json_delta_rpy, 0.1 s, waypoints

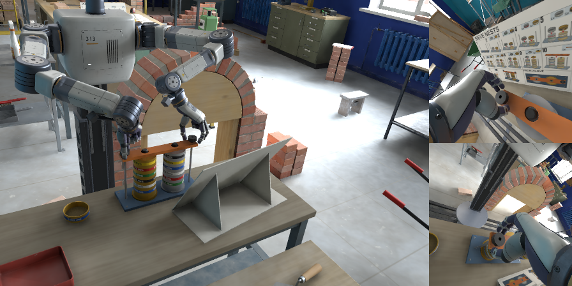R 540 -59 214, 1 0 -100, -94 35 -1, 40, tips 15 19 124, 23 74 125, 6 75 125, -10 40 64, -22 40 58. L 542 200 214, 0 0 -100, -62 -79 0, 41, tips 15 -19 124, 24 -74 125, 6 -75 125, -10 -41 64, -22 -40 58. Base. Camera 1555 -395 856, -72 50 -49, 52 85 10

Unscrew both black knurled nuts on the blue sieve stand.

{"right": {"position": {"x": 0.0, "y": -0.7, "z": 1.6}, "rotation": {"roll": 0.2, "pitch": 0.1, "yaw": -45.8}, "grip": 0.43, "thumb": {"thumb_x": -0.6, "thumb_y": 0.1, "thumb_z": 0.0}, "index": {"index_x": 0.0, "index_y": 0.1, "index_z": 0.0}, "middle": {"middle_x": 0.0, "middle_y": 0.1, "middle_z": 0.0}, "ring": {"ring_x": 0.0, "ring_y": 0.0, "ring_z": 2.6}, "little": {"little_x": 1.0, "little_y": 0.0, "little_z": 1.0}}, "left": {"position": {"x": -2.0, "y": -0.4, "z": 0.9}, "rotation": {"roll": 0.0, "pitch": 0.1, "yaw": -45.6}, "grip": 0.43, "thumb": {"thumb_x": 0.5, "thumb_y": 0.4, "thumb_z": 0.0}, "index": {"index_x": 0.0, "index_y": 0.1, "index_z": 0.1}, "middle": {"middle_x": 0.0, "middle_y": -0.5, "middle_z": -0.1}, "ring": {"ring_x": 0.0, "ring_y": 0.0, "ring_z": 2.0}, "little": {"little_x": 1.0, "little_y": 0.0, "little_z": 1.0}}}
